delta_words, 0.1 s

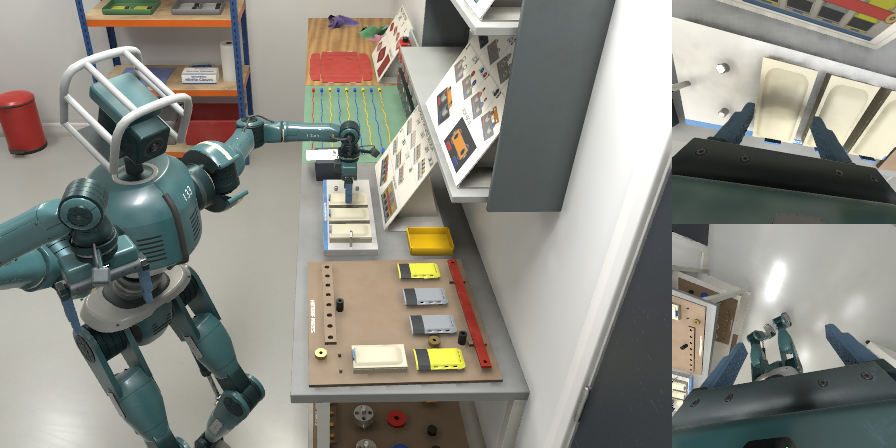R -366 691 760, 1 100 0, -80 1 -60, 110. L 48 1016 1684, 0 100 0, 3 0 -100, 79. Base. Camera 1094, 1 56 83, 100 -1 0

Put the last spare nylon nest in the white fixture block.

R right 0 L right 5 up 25 near 38 tipaway 0 open 4 B500500500
